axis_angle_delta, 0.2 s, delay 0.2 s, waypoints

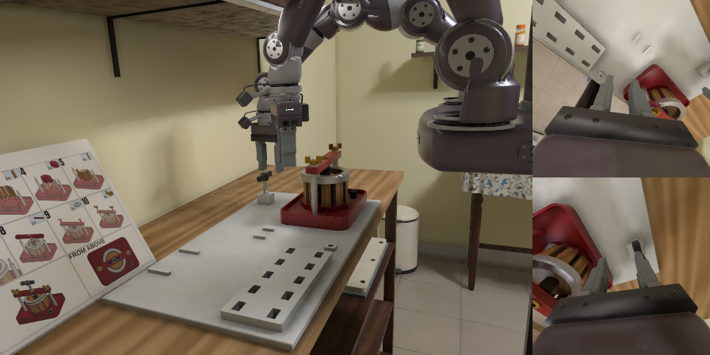R 545 -78 979, 0 1 -100, 98 -19 0, 47. L 405 145 1051, 1 -1 -100, 53 -85 1, 30. Base. Camera 80 936 1222, 42 -88 -24, -91 -42 -5

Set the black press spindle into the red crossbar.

right position: 3.0 -2.1 -0.8; rotation: -0.01 -0.02 1.00 10.3
left position: 0.0 0.0 0.0; rotation: 0.21 0.22 -0.95 0.7
base: 0.0 0.0 -0.1
